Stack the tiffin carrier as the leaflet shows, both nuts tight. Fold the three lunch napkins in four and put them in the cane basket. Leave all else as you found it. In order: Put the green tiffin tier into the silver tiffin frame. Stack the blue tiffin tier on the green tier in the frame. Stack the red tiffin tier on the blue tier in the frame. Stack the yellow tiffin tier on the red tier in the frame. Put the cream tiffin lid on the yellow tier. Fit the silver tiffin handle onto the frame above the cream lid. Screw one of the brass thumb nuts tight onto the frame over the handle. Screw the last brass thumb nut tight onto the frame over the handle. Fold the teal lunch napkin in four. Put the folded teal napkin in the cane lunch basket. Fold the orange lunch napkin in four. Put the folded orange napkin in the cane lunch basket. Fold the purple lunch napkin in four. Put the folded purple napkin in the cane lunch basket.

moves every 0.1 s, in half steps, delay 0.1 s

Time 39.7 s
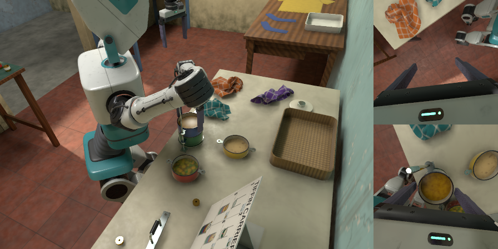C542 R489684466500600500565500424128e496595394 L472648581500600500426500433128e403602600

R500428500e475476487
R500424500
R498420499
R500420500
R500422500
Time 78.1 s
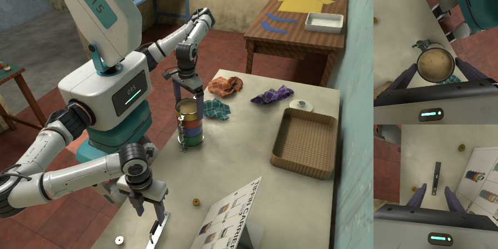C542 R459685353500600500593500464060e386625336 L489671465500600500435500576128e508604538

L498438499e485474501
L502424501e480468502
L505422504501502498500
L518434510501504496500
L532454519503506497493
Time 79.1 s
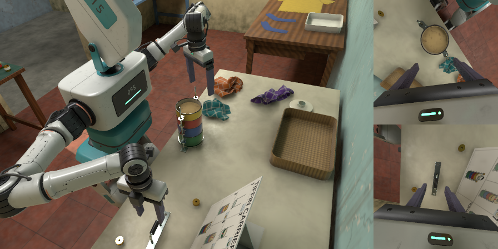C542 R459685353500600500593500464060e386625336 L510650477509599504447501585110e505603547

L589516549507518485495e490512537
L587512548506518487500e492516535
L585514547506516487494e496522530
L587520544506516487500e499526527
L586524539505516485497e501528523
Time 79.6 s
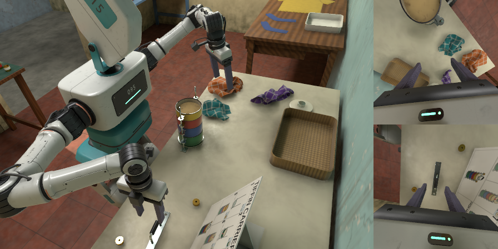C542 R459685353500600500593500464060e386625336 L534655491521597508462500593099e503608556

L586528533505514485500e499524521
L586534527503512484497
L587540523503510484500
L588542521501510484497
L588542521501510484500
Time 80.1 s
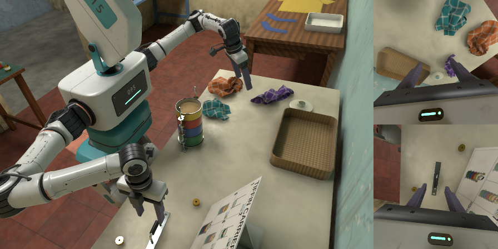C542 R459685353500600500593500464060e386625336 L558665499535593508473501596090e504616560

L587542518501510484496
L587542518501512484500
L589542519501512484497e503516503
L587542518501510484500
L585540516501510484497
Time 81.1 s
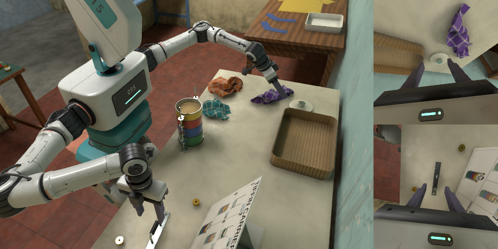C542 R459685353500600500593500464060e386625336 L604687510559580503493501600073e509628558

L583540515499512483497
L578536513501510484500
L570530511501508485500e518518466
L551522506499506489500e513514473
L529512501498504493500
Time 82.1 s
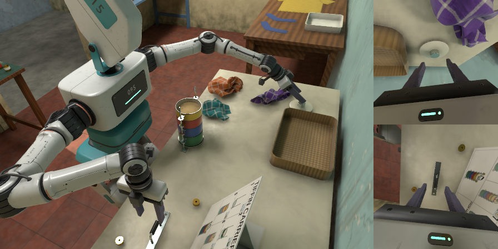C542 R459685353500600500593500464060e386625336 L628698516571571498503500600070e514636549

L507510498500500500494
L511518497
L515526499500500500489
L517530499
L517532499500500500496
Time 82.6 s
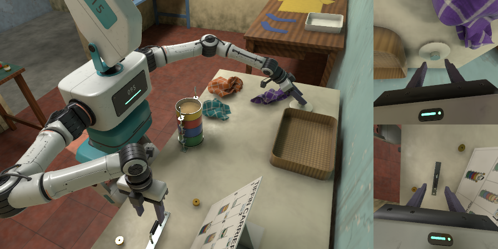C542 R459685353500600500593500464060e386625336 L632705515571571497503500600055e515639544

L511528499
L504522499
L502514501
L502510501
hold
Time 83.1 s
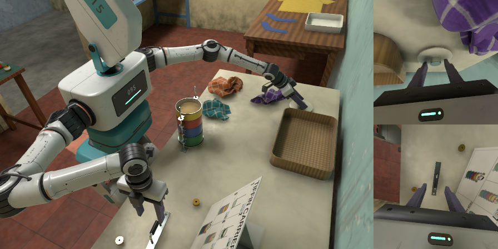C542 R459685353500600500593500464060e386625336 L633709516571571498503500600055e516643541

hold
L500500500500500500469
hold
hold
hold
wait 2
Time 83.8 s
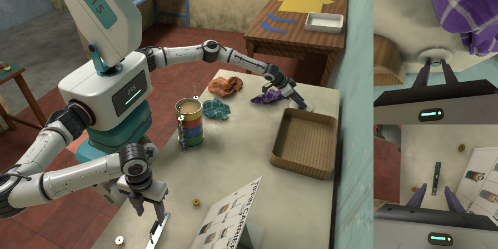C542 R459685353500600500593500464060e386625336 L633710516571571497503500600035e516643541

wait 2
L498492499
L496482501
L493466502
L489452501
L484440499500502500500
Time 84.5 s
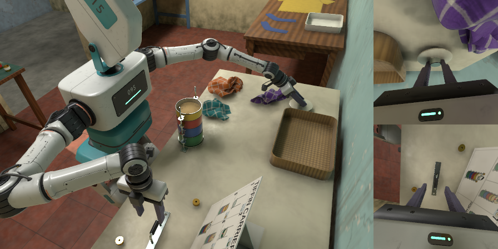C542 R459685353500600500593500464060e386625336 L632704516571571498503500600035e515639545

L477436494
L464436488500504500500e483458539
L453438482500508500500
L448440479500510500500
L445442475499510502500
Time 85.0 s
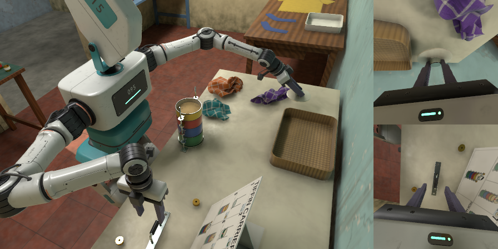C542 R459685353500600500593500464060e386625336 L622687513571571495508500600035e510630556

L442440472499510502500
L440438472500510500500
L441438474500510500500
L443440475499510502500
L442442472499510502500
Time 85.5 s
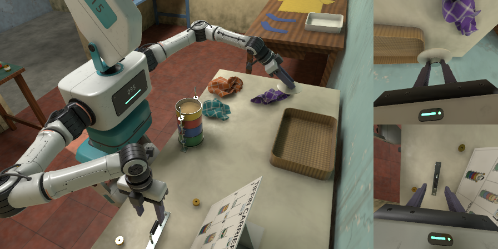C542 R459685353500600500593500464060e386625336 L606670505570570488517500599035e504626565

L440438472500510500500
L440438472500510500500
L440438472500512500500e486480510
L441440474499512502500
L443442475499510502500
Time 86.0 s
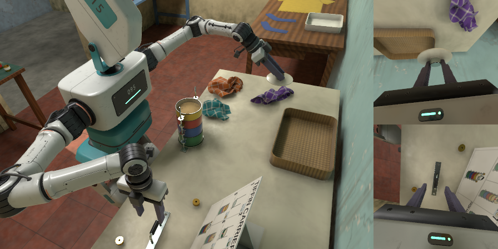C542 R459685353500600500593500464060e386625336 L589653498568570481527500596035e499622570

L447446476500508500500
L451452477500508500500
L466464482500506500500
L480478489500504500500
L491490495
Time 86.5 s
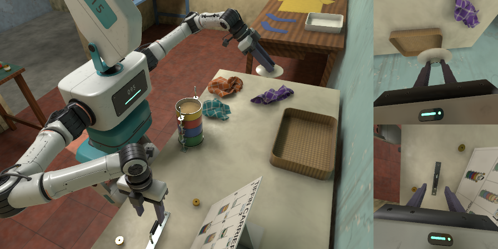C542 R459685353500600500593500464060e386625336 L577641492567570476533500594035e498619570

hold
hold
R500502500 L500502500
R500510500e502506501 L500510500e498506499
R500524500e502522501 L500524500e498520499
R500538500e500536500 L500538500e500536500
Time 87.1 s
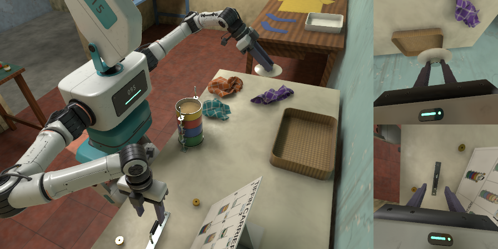C542 R459687353500600500593500464060e386627337 L576642492567571476534500594035e497621570

R500548500e500542500 L500548500e499544502
R500552500e500546500 L500552500e499546502
R500546500e500544500 L500544500e500544500
R500542500e500542500 L500540500e500542500
R500538500e502542501 L500538500e501540498
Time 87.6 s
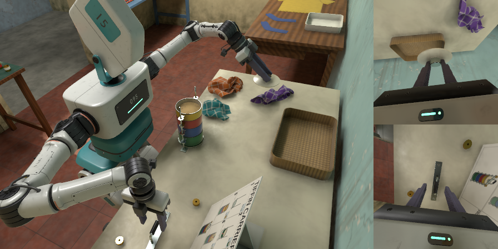C542 R460700353500600500593500464060e386639336 L576655492567570476534500594035e497633570

R500530500e502540501 L500530500e501538496
R500514500e502522501 L500514500
hold
hold
hold
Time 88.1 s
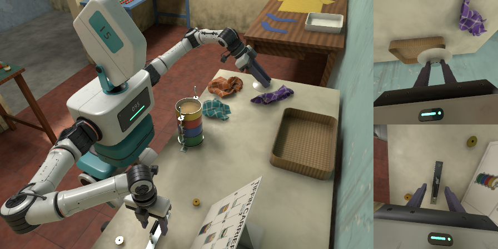C542 R460705353500600500593500464060e386645337 L576660492567570476534500594035e498638570

hold
L491498497500504500500
L478494491500508500500
L461488483500514500500
L449484477500520500500
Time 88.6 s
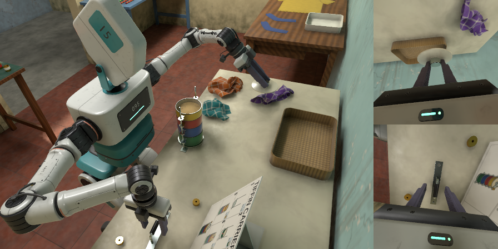C542 R460705353500600500593500464060e386645337 L573659490566570473538500593035e497638571

L435480472500524500500
L425478467499528502500
L421476465499530502500
L421476465500530500500
L423478466502530501500
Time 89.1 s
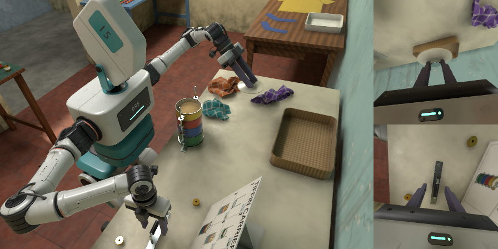C542 R460705353500600500593500464060e386645337 L554653482557570457560500580035e494639574

L423478466502528501500e493488502
L421476465500528500500e493488502
L420478467499530502500e496490499
L420482469499530502500e496492501
L416484472500530500500
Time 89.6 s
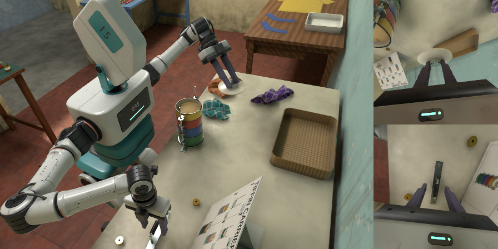C542 R460705353500600500593500464060e386645337 L532647472543571444580500560035e492636575

L415488476500530500500
L417492479499528502500
L416496480499528502500
L413498482500528500500
L417502485500526500500
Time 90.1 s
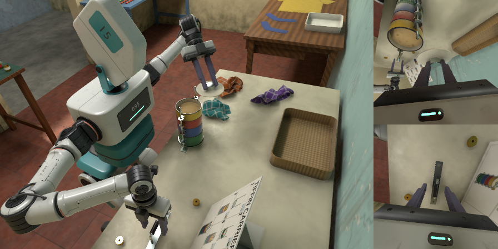C542 R460705353500600500593500464060e386645337 L508645466526571434593500537035e492635575

L424506487499524502500e494496504
L437516492499520502500
L453526497500512500500
L471534499500506500500
L488538498
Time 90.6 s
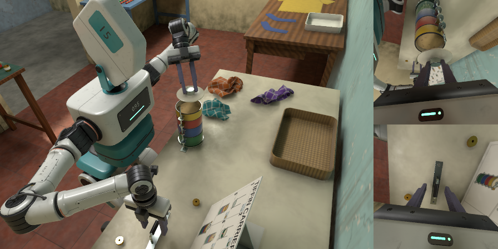C542 R460705353500600500593500464060e386645337 L490650463514571431598499520035e491637576

L496536499
L499530502
L500522500
L500514500
L502506501
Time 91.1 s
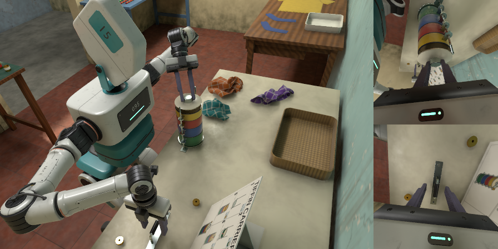C542 R460705353500600500593500464060e386645337 L489658463514571431598500519035e490640578

hold
L500500500
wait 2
L500500500
L500502500
L501506498
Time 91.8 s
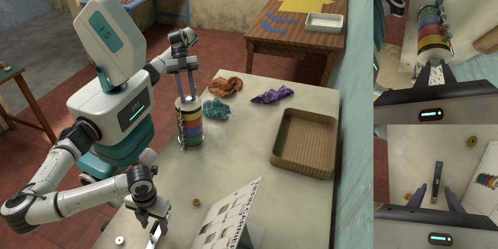C542 R460705353500600500593500464060e386645337 L490658463514571431598500520035e490640578

L499508497
L498508499
L500510500
L500510500
L500508500
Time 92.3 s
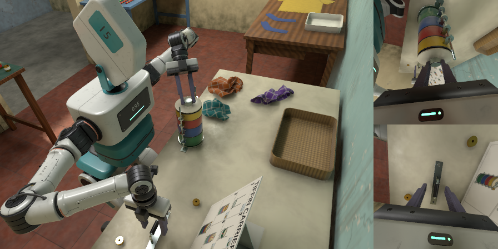C542 R460705353500600500593500464060e386645337 L489661463514571431598500520035e490641578

hold
L500502500
L500502500
hold
hold
L500502500500500500520
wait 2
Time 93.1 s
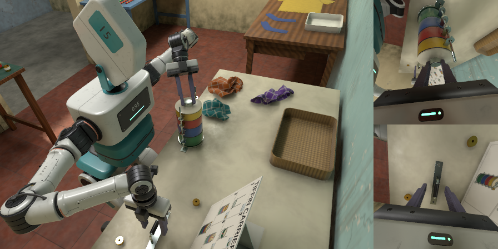C542 R460705353500600500593500464060e386645337 L490662463514571431598500520035e490642579

hold
hold
L502500501
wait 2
L500494500
L500486500
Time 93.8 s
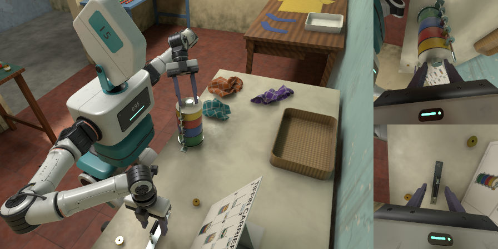C542 R460705353500600500593500464060e386645337 L490662463514571431598500520055e490642579

L501472503
L503460505e497482495
L506458506502498501500e499476491
L513460511504494501500e501478490
L523468518506488502500
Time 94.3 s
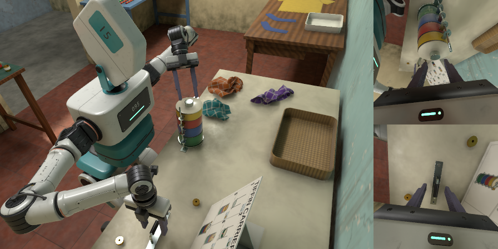C542 R459705353500600500593500464060e386645337 L491653464515572432598500521055e490637577

L533476528507482504503
L542484533511476506500
L549488537513474506500
L550490540515472505500
L550492540515470505505
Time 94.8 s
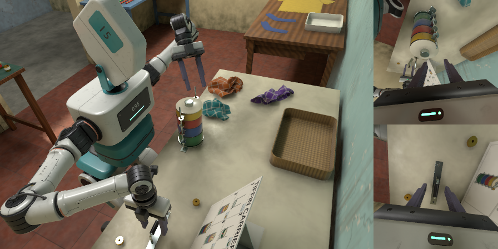C542 R460705353500600500593500464060e386645337 L501647473523578442592502540057e491634575

L550492540513470506500e499480491
L550492540513472506500e498482493
L547498537513472506500e501484490
L548508533512472508500
L548516527509472511500
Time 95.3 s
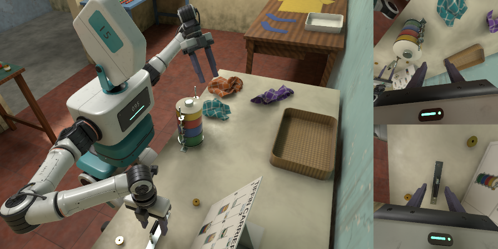C542 R459705353500600500593500464060e386645337 L516646484531587462575502566060e491630572

L547526522506472513500
L546530520506472513500
L544532519506472513500
L542532518506472513500
L542532518504472512500
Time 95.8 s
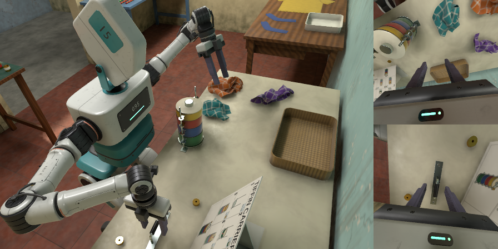C542 R460705353500600500593500464060e386645337 L528653490528592474557506582060e495630569

L545532517504472512500
L544532519506472513500e509496486
L544532519506472513500e509494484
L542530518504472512500
R500500500 L542532518506472515500
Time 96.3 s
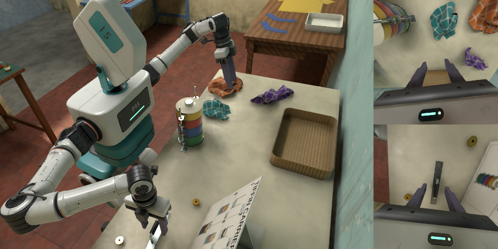C542 R459705353500600500593500464060e386645337 L540662495521597486532507595060e498630565

R500502500500500500487 L545532517506472515500
R500504500 L545532517504472512500
R500506500500500500475 L543532516504472512500
R499506497 L543530516506472513500
R499506497 L543530516506474513500
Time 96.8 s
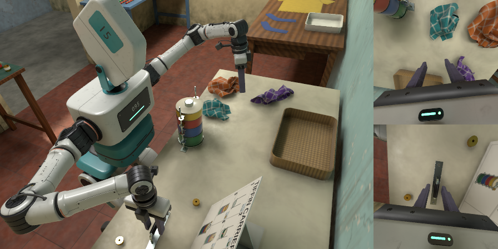C542 R459706353500600500593500464035e386645336 L552671500510599495504505600060e503630558

R500504500 L537528516504476512500
R500502500500500500465 L534524513503478509500
R500502500 L525518508503484505500e509496480
L515510505503490503500
hold
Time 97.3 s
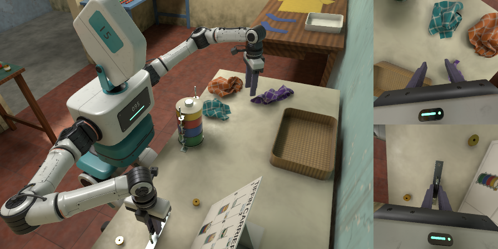C542 R459707353500600500593500464015e386645336 L561678504500600500484500599060e507630551

L502502501
hold
L500500500
R500500500
R500492500e502490501 L500490500e500490500
R500478500e502474501 L500476500e500476500
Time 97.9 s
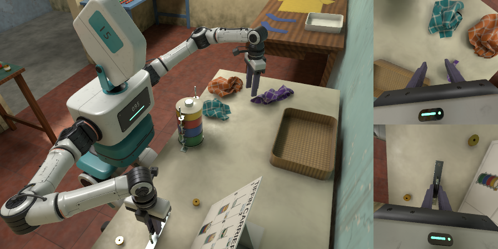C542 R459706353500600500593500464015e386645336 L561678504500600500483500599060e507630551

R500460500e502462501 L498460499e500464500
R500448500e502458501 L500450500e501456498
R500448500e502454501 L500450500e501454498
R500452500e502454501 L500454500e501454498
R500458500e502456501 L500460500e500458500
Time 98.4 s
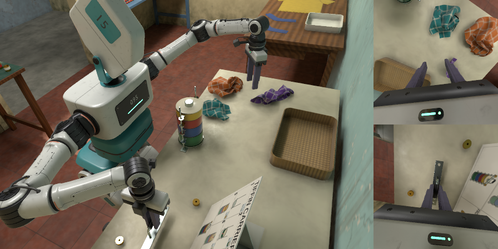C542 R459694353500600500593500464015e386633337 L561666504500600500483500599060e507618551

R500458500e502458501 L500458500e500458500
R500458500e502458501 L500460500e500460500
R500468500e500462500 L500468500e499462502
R500484500e500474500 L500486500e501476504
Re500490500
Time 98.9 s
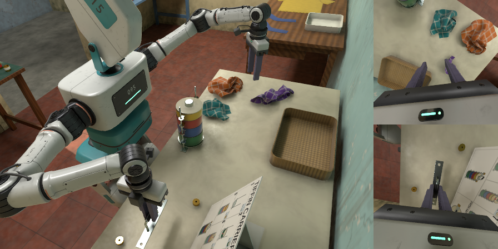C542 R459684353500600500593500464015e386623336 L561655504500600500483500599060e507608551

hold
hold
hold
R502492507
R504484518
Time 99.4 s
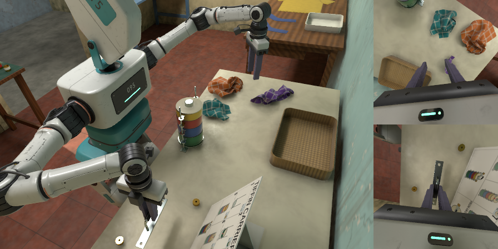C542 R459684353500600500593500464015e386622337 L561656504500600500483500599060e507608551

R506470532
R510460546500502500500
R513450557
R513444561499502502500
R515442564500504500500
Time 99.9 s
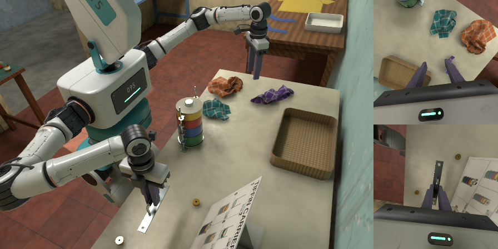C542 R462674365500600500593500463015e394616338 L561656504500600500483500599060e507608551

R515444564
R513446563502502501500
R513444563e539456523
R515444564500504500500e537452527
R515444564e537456529
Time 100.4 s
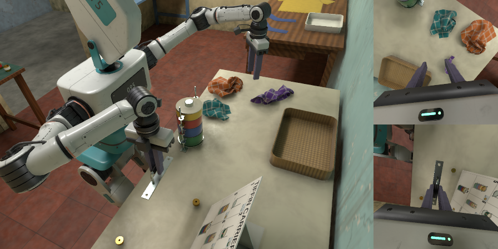C542 R466658383500600500592500461015e405605344 L561656504500600500483500599060e507608551

R515446564500502500500e536460531
R515448564e537460535
R515454568502502501500e538462538
R516460573e539464542
R518472578501502498500e540466545
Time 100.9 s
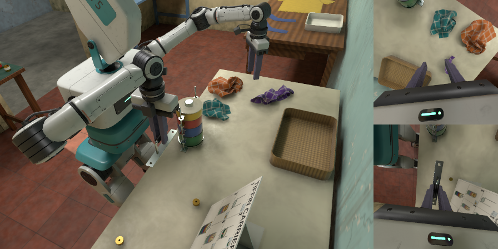C542 R470644401499600500591500458015e416593355 L561656504500600500483500599060e507608551

R520482580
R519486582
R517488582 L500500500
R519488582
R519488582e536476563
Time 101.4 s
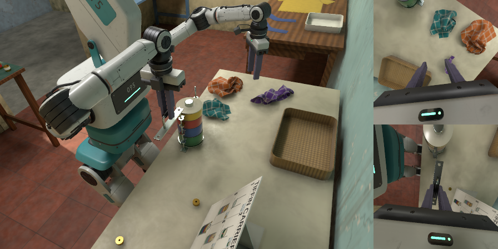C542 R475640424500600499591500458015e428586370 L561656504500600500483500599060e507608551

R520488580
R522490581
R525494582
R528496581
R530500580
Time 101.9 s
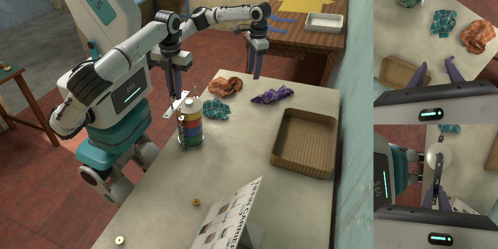C542 R481637447500600499591500458015e438583389 L561656504500600500483500599060e507608551

R534504575
R532510563e525504565
R525516552e518506552
R516520535e513508530
R509524516e509508511
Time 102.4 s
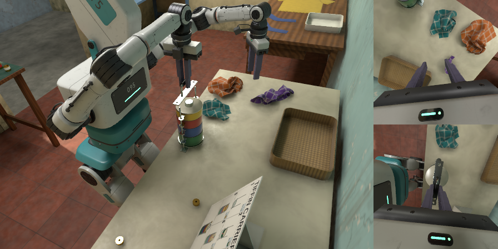C542 R488640465500600500591500458015e445585405 L561655504500600500483500599060e507608551

R503520505
R499514502
hold
hold
hold
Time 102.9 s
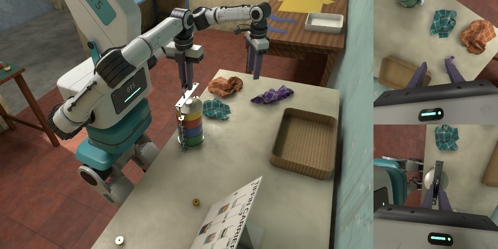C542 R489644466500600500591500458015e445586405 L561656504500600500483500599060e507608551

R500500500
hold
R499504497500498500500
R499506497
R499508497
R500510500
R500510500
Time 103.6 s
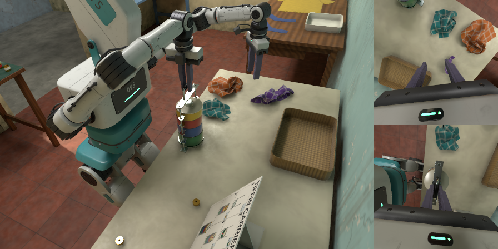C542 R489646466500600500591500459015e446586404 L561655504500600500483500599060e507608551

R500508500
R501506498
R500504500
hold
R500500500
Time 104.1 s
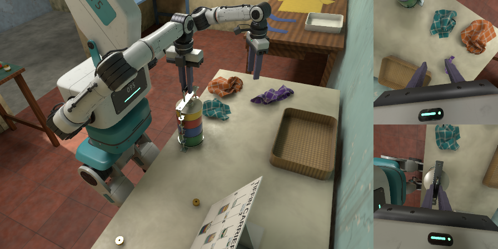C542 R489648465500600500591500459015e446587404 L561656504500600500483500599060e507608551

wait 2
R500500500
R500502500
R500506500
R500510500
R500512500
R500512500
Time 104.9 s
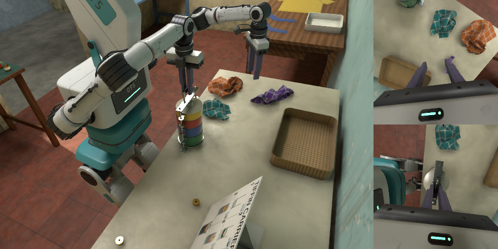C542 R489650466500600500591500459015e447587404 L561656504500600500483500599060e507608551

R500510500
R500508500
R500506500
R500504500
hold
hold
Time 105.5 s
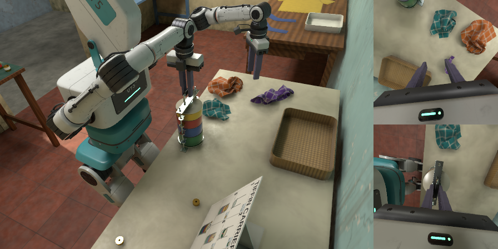C542 R489652465500600500591500459015e447588403 L561655504500600500483500599060e507608551

R500504500500500500525
hold
hold
hold
hold
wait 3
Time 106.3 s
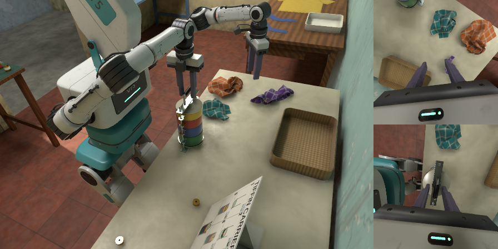C542 R489652465500600500591500459040e447588403 L561655504500600500483500599060e507608551

R498492499
R498482499
R500468500
R501458496500498500500
R500460481500494500500
